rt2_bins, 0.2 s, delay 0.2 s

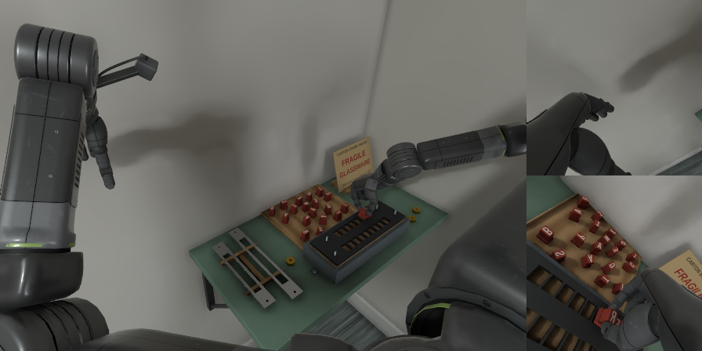R 422 -336 90, -12 -11 -99, 99 0 -12, 6, tips 15 32 124, 15 61 125, 7 45 63, -10 43 56, -22 42 51. L 556 287 414, 0 0 -100, -100 0 0, 96, tips 15 12 123, 21 -106 124, 4 -106 125, -13 -107 122, -28 -104 102. Base. Camera 18 349 704, 66 -51 -56, -61 -79 0

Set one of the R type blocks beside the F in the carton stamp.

0 128 127 127 119 122 128 255 128 128 128 128 128 128 128 128 128 128 128 128 128 128 128 128 128 128 128 128 128 0 128 128 128 128 128 128 128 128 128 128 128 128 128 128 128 128 128 128
